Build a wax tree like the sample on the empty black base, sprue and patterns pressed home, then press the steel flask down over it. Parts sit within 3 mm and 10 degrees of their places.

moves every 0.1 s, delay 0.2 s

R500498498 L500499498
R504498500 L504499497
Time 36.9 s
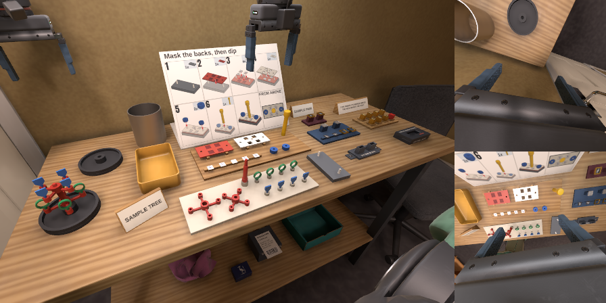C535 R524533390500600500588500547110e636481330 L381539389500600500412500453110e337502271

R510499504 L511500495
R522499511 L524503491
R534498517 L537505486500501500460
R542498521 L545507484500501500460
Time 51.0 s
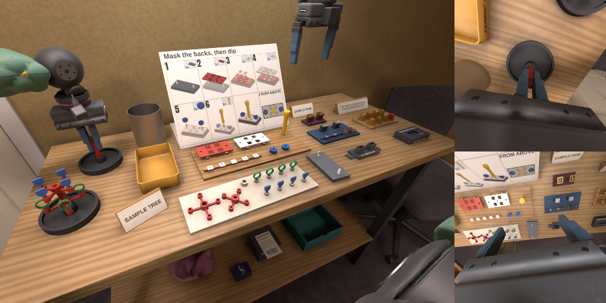C535 R555533406500600500588500547110e651501327 L405585372500600500408500461016e330517270

hold
hold
L499491499
L499481499
L501466498501496500500e506485501
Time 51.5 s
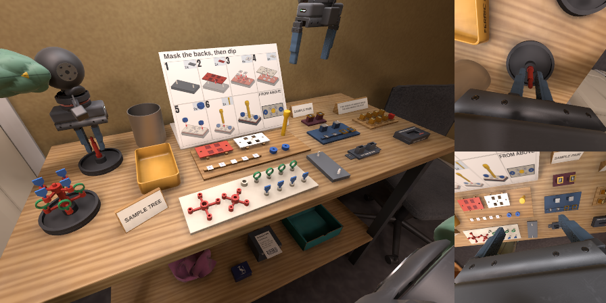C535 R555533406500600500588500547110e651501327 L405584372500600500408500461021e330517270

L505459495500492500500e508480500
L520464488500490500500e510480503
L535478480500490500510e511484507
L543488476500490500500e512487510
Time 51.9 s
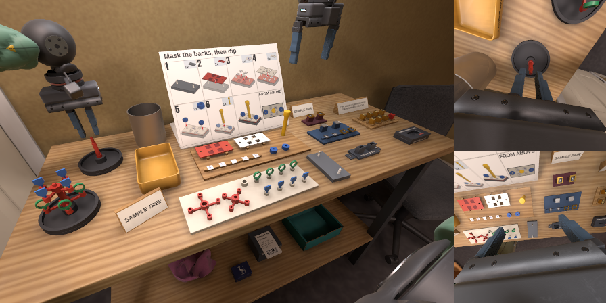C535 R555533406500600500588500547110e651501327 L409569370500600500412500452021e333508269

L546495473500489500500e513489512
L546499473500489500500e514489513
L547499473500489499500e516488515
L547499473500489499500e518487516
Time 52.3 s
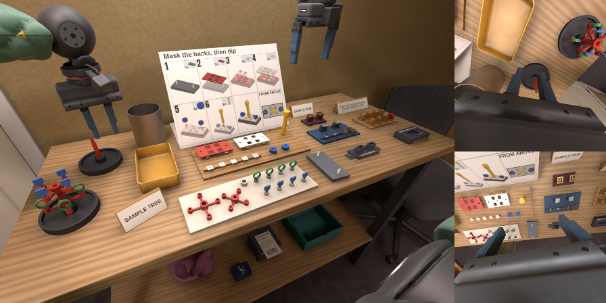C535 R555533406500600500588500547110e651500327 L428566360499600500421500438031e337502271

L547499474500489499500e520487517
L547499474500489500500e522487518
L546498474500489500500e524486518
L547498473500489499500e526485519
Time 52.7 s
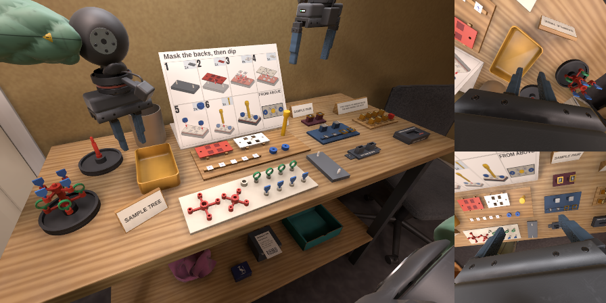C535 R555533406500600500588500547110e651500327 L448566349500600501433500426031e345494277

L546499474500490499500e527485519
L546500473500490499500e530485520
L545502474500489500500e532486520
L542512476500489500500e532489522
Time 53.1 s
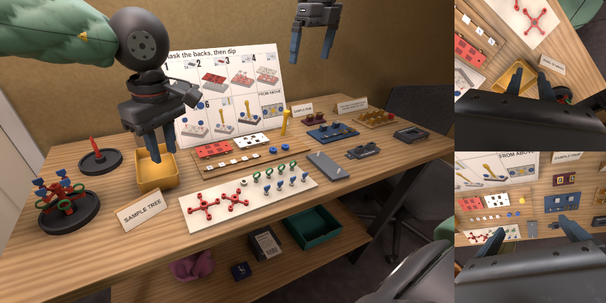C535 R554533406500600500588500547110e651500327 L468567337500600501445500416031e357486283

L535523479500490499500e530496523
L522532487500491499500e521505522
L508536494500492499500e513512520
L501529497500495499500e506513515
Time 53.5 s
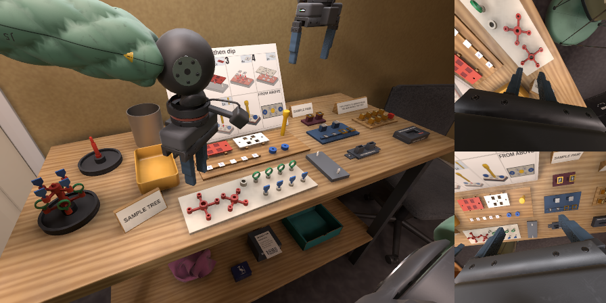C535 R554533406500600500588500547110e650500327 L483576329499600501459500409031e369482291

L499517498e503510510
L500507498500500500500
hold
L500499499
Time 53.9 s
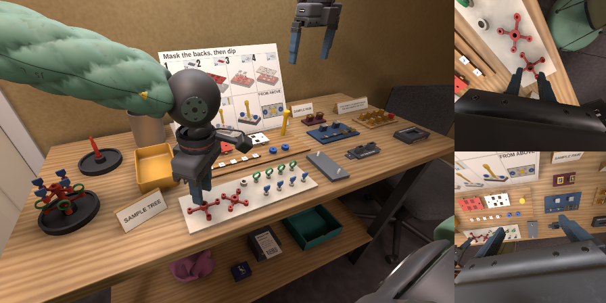C535 R554533406500600500588500547110e651500327 L484585329500600500463500407031e371485294

hold
hold
hold
hold
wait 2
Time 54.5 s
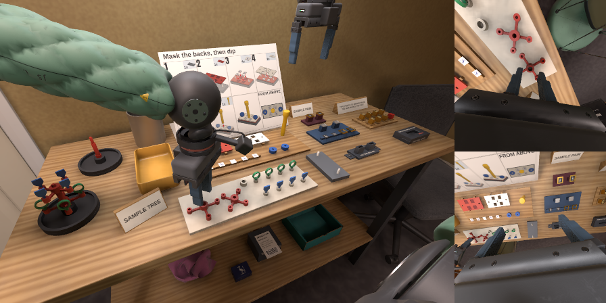C535 R554533406500600500588500547110e650500327 L483586329500600500463500407031e371485295

L500505499
L500512499
L499516499
L499515499
L500510499
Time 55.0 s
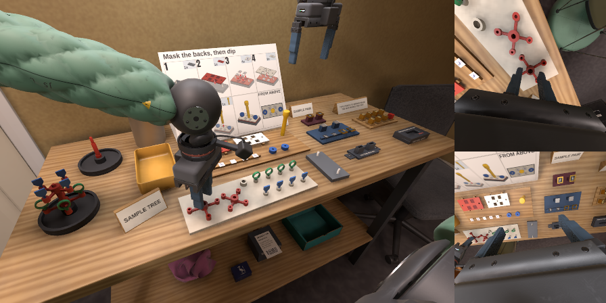C535 R554533406500600500588500547110e650500327 L483590329500600500463500407031e371488297

L500504498
hold
hold
L499499499500500500469
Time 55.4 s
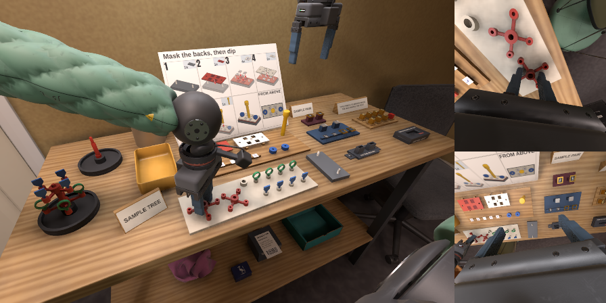C535 R554533406500600500588500547110e650500327 L483593329500600500463500407031e371489298

hold
hold
L500498499
hold
hold
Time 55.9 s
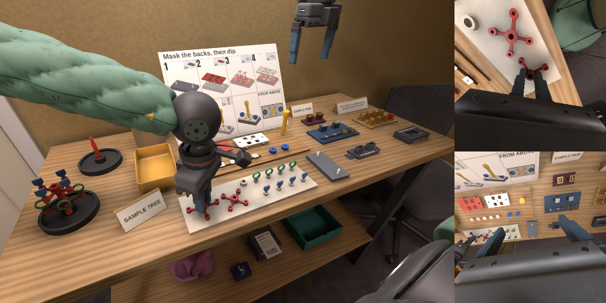C535 R554533406500600500588500547110e650500327 L483593329500600500463500407018e371489298

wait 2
L500491498
L500481498e500494496
L500467499500502500500e498489490
L499456499500504500500e495488487
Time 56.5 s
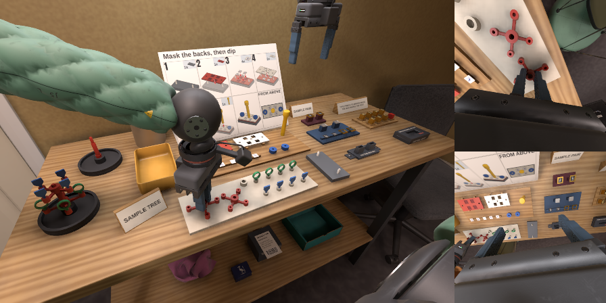C535 R554533406500600500588500547110e650500327 L484590329500600500463500407018e371487296

L496450501500505500500e492489485
L490451504500506500500e488492485
L476463511500507500500e480502485
L462477519500506500500e473511485
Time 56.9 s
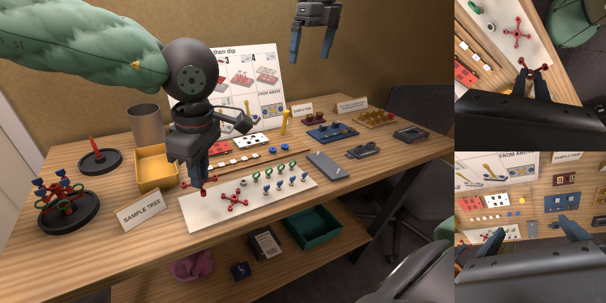C535 R554533406500600500588500547110e650500327 L482570330500600500456500410018e367481289

L455490523500506500500e471518487
L453496524500506500500e473519488
L454499523500506500500e475519489
L453499524501506501500
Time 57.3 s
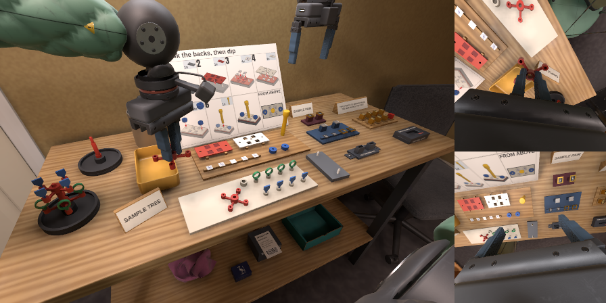C535 R554533406500600500588500547110e651500327 L464564340501600500448500415018e354486280

L453499524501506501500
L453499523500506501500e481518491
L453499523500506500500e483517491
L454498523501506500500e485517493
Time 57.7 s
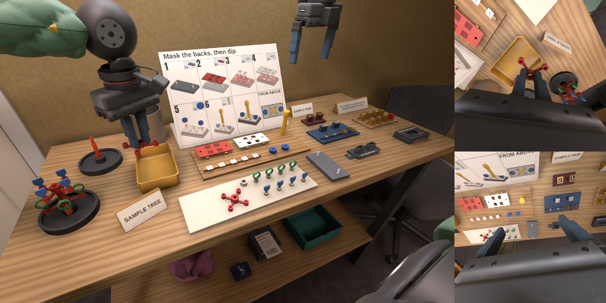C535 R554533406500600500588500547110e651500327 L443564351500600500440500420018e344494274

L453499524501506501500e486517494
L452499524500506501500e489516496
L453499524500506500500e490515497
L454501523500506500500e491515499
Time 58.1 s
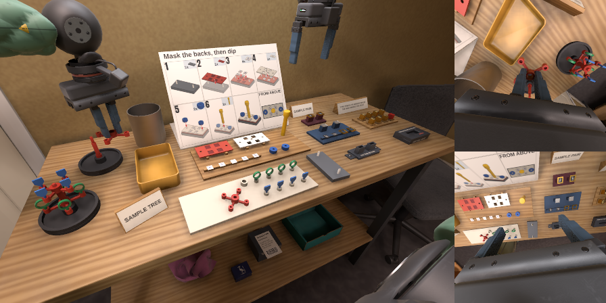C535 R555533406500600500588500547110e651500327 L424564362500600500433500426018e337500270

L460508520501505500500e493516502
L468514516501504501500
L481515509501503501500
L493512502
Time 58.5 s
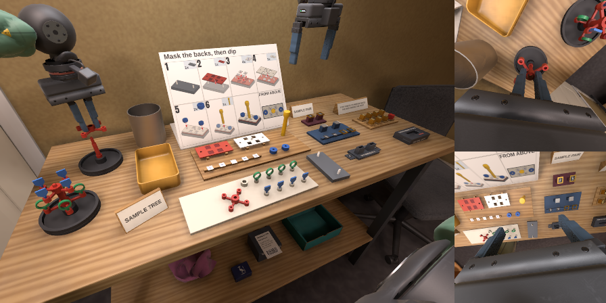C535 R555533406500600500588500547110e651501327 L406568371500600500427500431018e333506268

L500506498500500500500
L501501498
hold
hold
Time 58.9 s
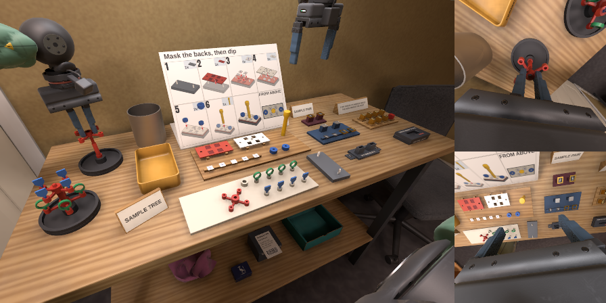C535 R555533406500600500588500547110e651501327 L405571372500600500427500432018e332509268

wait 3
L500501498500498500500
L500504498500496500500
L500508499
L500510499
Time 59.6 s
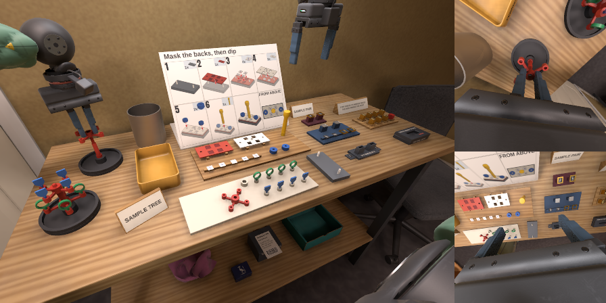C535 R555533406500600500588500547110e651501327 L405572372500600500428500430018e332509268

L500509499
L500506498
L500504498
L499502499501498500500
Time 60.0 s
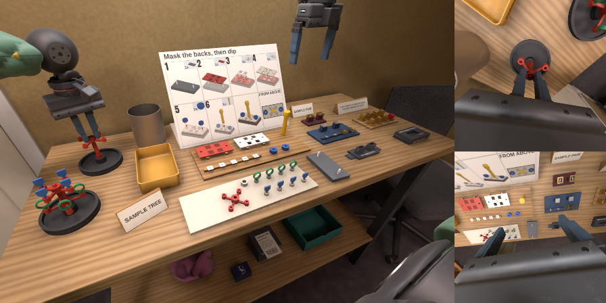C535 R555533406500600500588500547110e651501327 L405577372500600500429500429018e332511269

L499501499501491500500e504499505
L500501499500484500500
L500501499500481500500
L500501499500481500500
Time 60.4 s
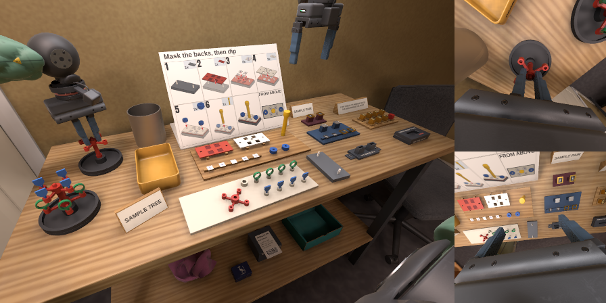C535 R555533406500600500588500547110e651501327 L405578372500600500436500423018e332510269

L500500499500481500500
L500500499500482500500e504497504
L499499499500489500500
hold
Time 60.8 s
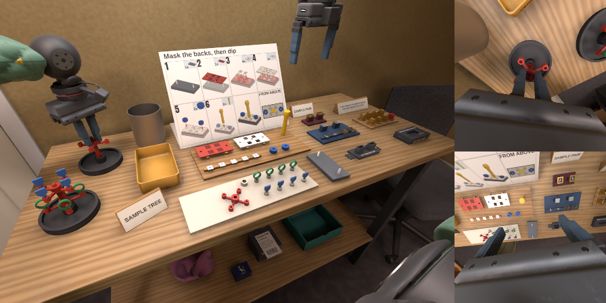C535 R555533406500600500588500547110e651501327 L405579372500600500460500408018e333508269

L500498498501499500500
hold
hold
L499506499
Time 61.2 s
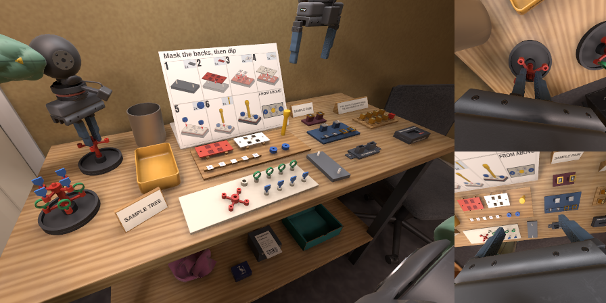C535 R555533406500600500588500547110e651500327 L405579372500600500467500406018e333507269

L500514499
L500518499
L500516499
L499510498
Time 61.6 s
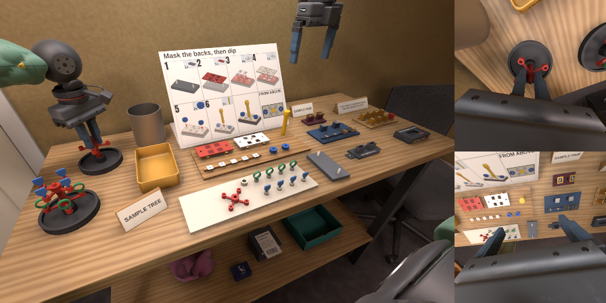C535 R555533406500600500588500547110e651500327 L405582372500600500467500406018e333509269

L500504498500500500511
hold
hold
L499499499
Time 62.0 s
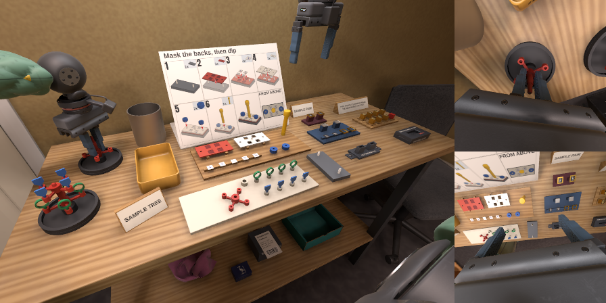C535 R555533406500600500588500547110e651500327 L405587372500600500467500406029e332512270

hold
hold
hold
L500491499
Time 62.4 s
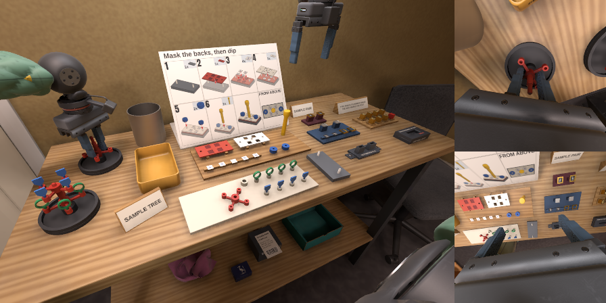C535 R555533406500600500588500547110e651500327 L405587372500600500467500406029e332512270

L500480499e504492502
L500465498500497500500e506485500
L503456498500494500500e507481499
L517459495500492500500e512481505
